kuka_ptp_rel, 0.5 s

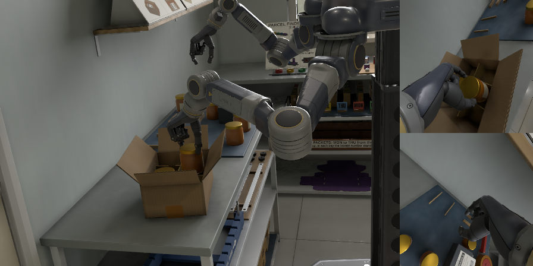R joints 64 72 -44 97 59 -100 14, 497 -381 312, 0 0 -100, 100 -5 0, 22, tips 15 21 124, 15 73 125, 6 44 74, -10 40 66, -22 39 59. L joints 54 69 -80 100 71 -66 0, 506 147 162, -1 0 -100, -74 67 0, 38, tips 15 -11 124, 17 -83 126, 6 -46 63, -10 -43 56, -22 -42 51. Torso joints 548. Base. Camera 297 1455 668, 12 -94 -33, -99 -9 -11

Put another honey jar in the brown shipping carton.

R: GRIP(22.4)
L: PTP_REL {A1 0.18, A2 -0.72, A3 -0.55, A4 -0.13, A5 -0.63, A6 0.48, A7 -0.30}
L: GRIP(23.4)
